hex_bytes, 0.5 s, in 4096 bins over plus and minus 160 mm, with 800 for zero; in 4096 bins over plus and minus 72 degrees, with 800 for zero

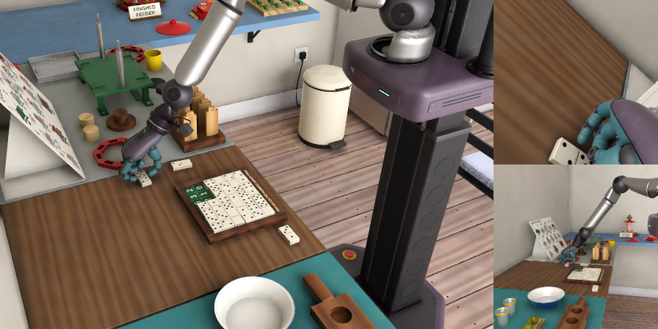R -238 865 1128, 0 100 0, -86 0 -51, 16, tips 17 25 107, 17 69 107, 6 43 74, -10 40 66, -21 39 59. Base. Camera 869, 2 58 81, 100 -3 0

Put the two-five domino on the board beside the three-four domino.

8067FE803803802800E8C80882D7F380E7A9802800800800800800800800800800800800800
